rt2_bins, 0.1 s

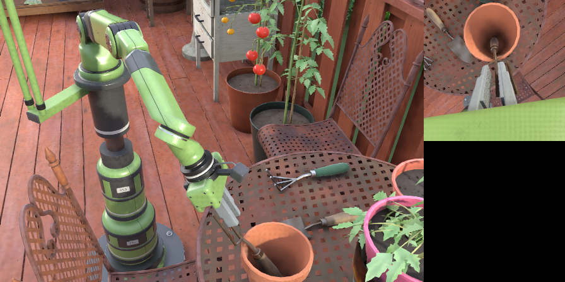R 596 -284 888, 46 15 -88, 32 -95 1, 15. Camera 828 -783 1506, -40 69 -60, 87 50 0

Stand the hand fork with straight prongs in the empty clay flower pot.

0 125 127 143 128 128 128 218
